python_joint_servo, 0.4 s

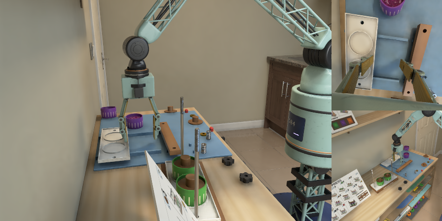R joints -7 49 89 0 41 97, 894 103 51, 0 0 -100, -100 0 0, 105. Torso joints 155. Camera 957 1107 486, -16 -93 -32, -98 17 -3
arm.servo_j([-0.119, 0.863, 1.554, 0.001, 0.720, 1.693])
arm.gripper.move(0.105)
torso.move(0.155)

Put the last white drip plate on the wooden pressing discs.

arm.servo_j([-0.118, 0.855, 1.538, 0.001, 0.747, 1.691])
arm.gripper.move(0.124)
